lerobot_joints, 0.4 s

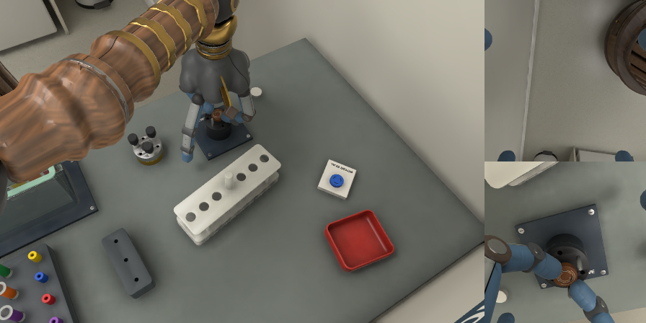R joints 39 97 -102 112 93 -76 -83, 623 -123 61, 0 0 -100, -90 44 0, 19, tips 0 -19 163, 111 0 178, 0 20 164, -111 0 178. L joints -103 -66 103 136 82 -115 144, 467 357 109, 0 0 -100, 0 -100 0, 195, tips 0 110 179, 110 0 179, 0 -110 179, -110 0 179. Torso joints 264. Base. Camera 688 -595 688, -1 50 -86, 100 6 2
{"right_j1.pos": 39.2, "right_j2.pos": 97.4, "right_j3.pos": -101.7, "right_j4.pos": 111.5, "right_j5.pos": 92.5, "right_j6.pos": -76.5, "right_j7.pos": -82.6, "right_grip.pos": 10, "right_thumb_x.pos": 0.0, "right_thumb_y.pos": -19.1, "right_thumb_z.pos": 163.3, "right_index_x.pos": 111.4, "right_index_y.pos": 0.1, "right_index_z.pos": 178.4, "right_middle_x.pos": 0.4, "right_middle_y.pos": 19.8, "right_middle_z.pos": 163.6, "right_ring_x.pos": -111.3, "right_ring_y.pos": -0.1, "right_ring_z.pos": 178.5, "left_j1.pos": -102.5, "left_j2.pos": -66.3, "left_j3.pos": 103.2, "left_j4.pos": 136.1, "left_j5.pos": 81.7, "left_j6.pos": -115.4, "left_j7.pos": 143.9, "left_grip.pos": 100, "left_thumb_x.pos": 0.0, "left_thumb_y.pos": 109.8, "left_thumb_z.pos": 178.8, "left_index_x.pos": 109.8, "left_index_y.pos": 0.0, "left_index_z.pos": 178.8, "left_middle_x.pos": 0.0, "left_middle_y.pos": -109.8, "left_middle_z.pos": 178.8, "left_ring_x.pos": -109.8, "left_ring_y.pos": 0.0, "left_ring_z.pos": 178.8, "t1.pos": 263.8, "forward.pos": 0.0, "left.pos": 0.0, "turn_left.pos": 0.0}

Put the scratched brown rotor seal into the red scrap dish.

{"right_j1.pos": 39.4, "right_j2.pos": 97.8, "right_j3.pos": -100.9, "right_j4.pos": 111.7, "right_j5.pos": 93.2, "right_j6.pos": -77.0, "right_j7.pos": -82.6, "right_grip.pos": 2, "right_thumb_x.pos": 0.0, "right_thumb_y.pos": -14.2, "right_thumb_z.pos": 159.2, "right_index_x.pos": 113.7, "right_index_y.pos": 0.1, "right_index_z.pos": 177.8, "right_middle_x.pos": 0.4, "right_middle_y.pos": 12.4, "right_middle_z.pos": 158.7, "right_ring_x.pos": -114.7, "right_ring_y.pos": -0.1, "right_ring_z.pos": 177.4, "left_j1.pos": -102.5, "left_j2.pos": -66.3, "left_j3.pos": 103.2, "left_j4.pos": 136.1, "left_j5.pos": 81.7, "left_j6.pos": -115.4, "left_j7.pos": 143.9, "left_grip.pos": 100, "left_thumb_x.pos": 0.0, "left_thumb_y.pos": 109.8, "left_thumb_z.pos": 178.8, "left_index_x.pos": 109.8, "left_index_y.pos": 0.0, "left_index_z.pos": 178.8, "left_middle_x.pos": 0.0, "left_middle_y.pos": -109.8, "left_middle_z.pos": 178.8, "left_ring_x.pos": -109.8, "left_ring_y.pos": 0.0, "left_ring_z.pos": 178.8, "t1.pos": 263.8, "forward.pos": 0.0, "left.pos": 0.1, "turn_left.pos": 0.0}
